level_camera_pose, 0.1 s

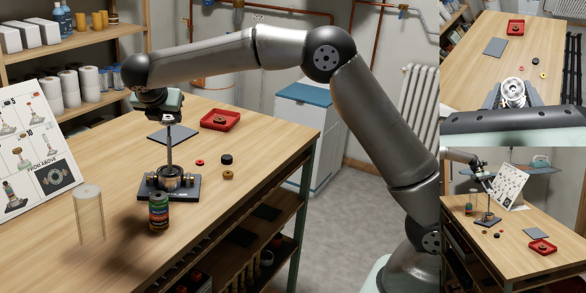R -117 436 995, 15 71 69, 98 0 -22, 45. Camera 651, 1 46 89, 100 -3 0
R471609499515571569598500478045

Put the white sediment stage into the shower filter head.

R471614499515571569598500478035
